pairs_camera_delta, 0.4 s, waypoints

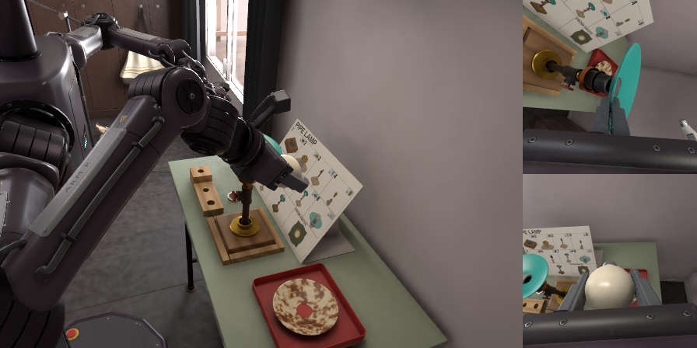R 50 0 661, 57 32 75, 49 60 -63, 56. L -82 -109 1036, 56 83 -8, 51 -41 -76, 3. Base. Camera 846, 7 -82 -57

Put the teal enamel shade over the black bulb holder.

R: position x=-1 y=-1 z=+0 rotation rx=+0.1 ry=+0.0 rz=+0.0 grip=-6 | L: position x=+0 y=+4 z=+3 rotation rx=-0.7 ry=+0.5 rz=+0.0 grip=-2 | base forward=+0 left=+1 turn_left=+0.0
